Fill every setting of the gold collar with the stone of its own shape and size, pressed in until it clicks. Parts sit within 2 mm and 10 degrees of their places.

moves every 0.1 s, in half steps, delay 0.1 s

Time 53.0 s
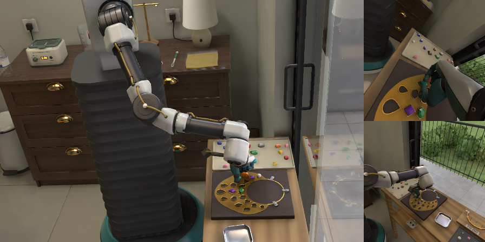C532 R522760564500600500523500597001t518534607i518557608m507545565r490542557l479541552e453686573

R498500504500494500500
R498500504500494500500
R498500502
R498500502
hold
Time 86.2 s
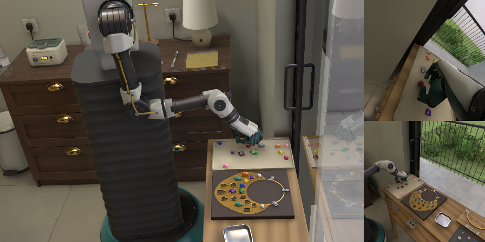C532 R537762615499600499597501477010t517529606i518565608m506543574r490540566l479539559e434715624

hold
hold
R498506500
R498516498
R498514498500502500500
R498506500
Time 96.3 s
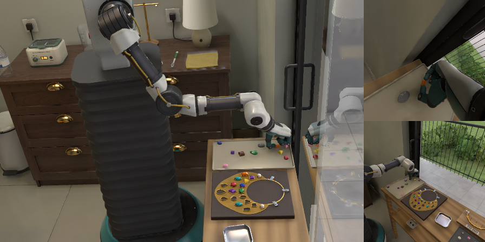C532 R565765611500600500593500537007t518530606i518561608m506543573r490540565l479539559e466704614

R496466498m500500497r500500497
R486462474498504500500t500504498m500500497r500500497l501501497
R472470446500508500500m500500497
R458478410500514500500m500500497r500500497l500500498
R447482386500516500500m500500497r500501497l500500498
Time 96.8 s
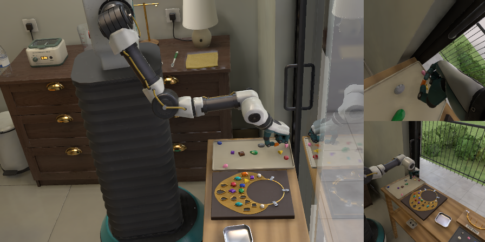C532 R562759605500600500594500534007t518531607i518561608m506543568r490540561l479540555e462704610

R441486372500518500500
R439492372500518500500
R439496374500518500500m500501499r500501499l500501499
R441496374500518500500
R441496374500518500500
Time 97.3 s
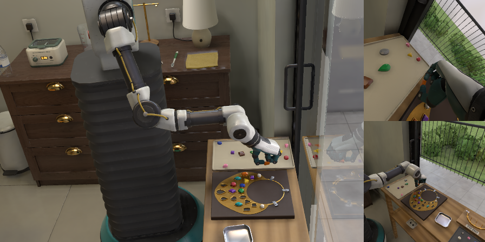C532 R548757574500600500598500520007t518531607i518561608m506544565r490541558l478540553e448700587

R441496372500520500500
R439498372500520500500
R439496372498518500500
R441498374498518500500
R443500380498518500500
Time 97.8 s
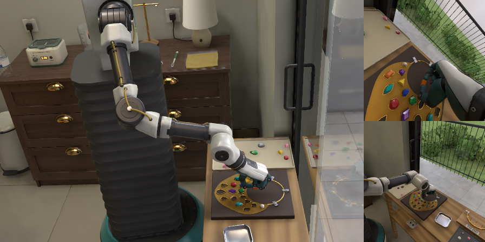C532 R534757543500600500600500504007t518531607i518561608m506544565r490541558l478541552e438686568

R454500402500514500500
R468500432500510500500
R486504468
R494510490
R498510504
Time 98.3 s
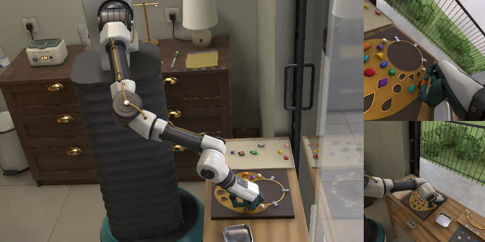C532 R526759524500600500600500495007t518531607i518561608m506544565r490541558l478541552e438679563

hold
hold
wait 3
R500494504
hold
hold
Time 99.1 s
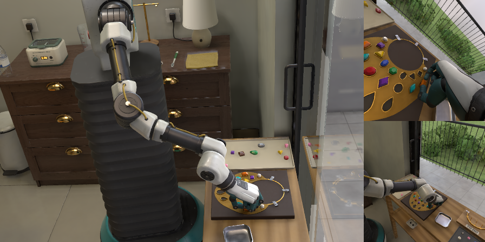C532 R526760525500600500600500495007t518531607i518561608m506544565r490541558l478541552e438680563

hold
R498498504
R498502504
hold
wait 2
Rt499502499r500501500
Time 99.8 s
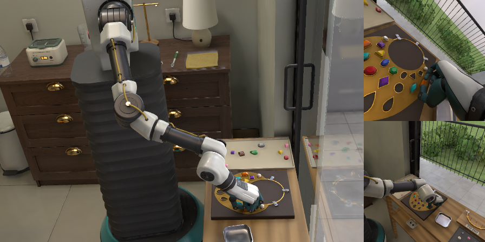C532 R526761525500600500600500495007t518531607i518561608m506544565r490541558l478541552e439680564

Rt500501500i500499500
Rt500499500i500501500r500499500
Rt500497500i499504500r500499500
Rt500495501i500505500
Rt500497500m500499504r500500502l500500502
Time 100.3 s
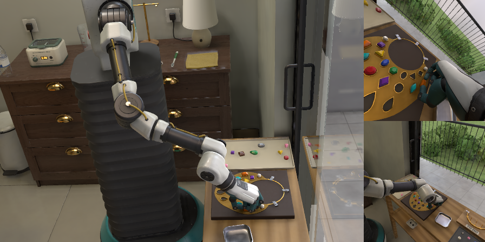C532 R526761525500600500600500495011t518528607i518565608m506544565r490541558l478541552e439680564

Ri500502500m500500506
Rm500500506r500499506l501499505
Rm500500505
R500488502t499501499r500500504l500500503
R500480508500498500500m500500502r500500502l500500502
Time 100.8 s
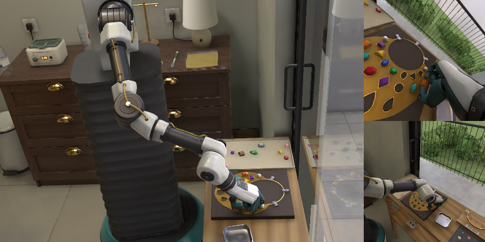C532 R526761525500600500600500495013t518527607i518567608m506543572r490540564l479540557e439680564

R504480532500488500500m500500501r500500502
R510488562500476500500m500500501
R518496600500462500500l500499501
R525496626500452500500
R527496640500446502500
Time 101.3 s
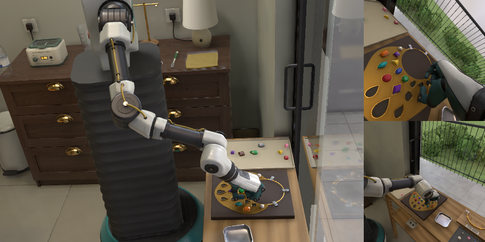C532 R528759538500600500599500513013t517528606i518567608m506543574r490540566l479539559e436679563

R529494642500444500500
R529496642500444500500
R529498640500444500500
R529496640500444500500
R529498640502446500500
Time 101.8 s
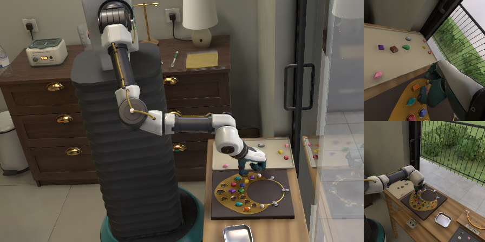C532 R536758575500600499580500560012t517528606i518567608m506543574r490540566l478539560e442692575

R529504640502446500500
R527512636500448502500
R523516610500456500500
R514516576500470500500
R506510538500484500500
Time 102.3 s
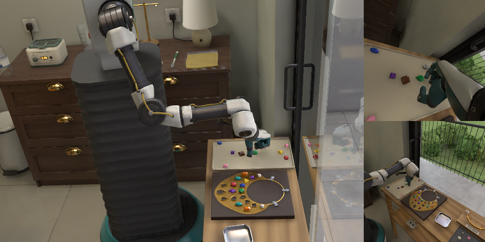C532 R542761601500600500553500585012t517528606i518567608m506543574r490540566l478539560e453701592

R500502516
hold
hold
hold
hold
R498498500
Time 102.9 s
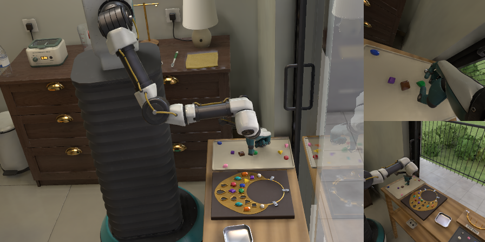C532 R542762604500600500549500587012t517528606i518567608m506543574r490540566l478539560e455702596

R498498498
hold
hold
hold
R498508502500502500500
R498516502
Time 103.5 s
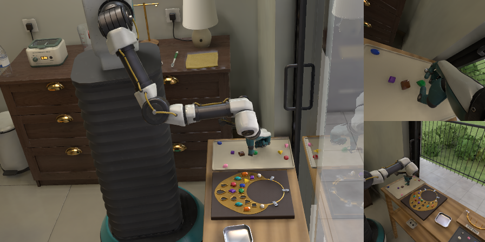C532 R542762604500600500549500587012t517528606i518567608m506543574r490540566l478539560e455702596

R498514504
hold
R498498502
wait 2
Rt500505501i500494500
hold
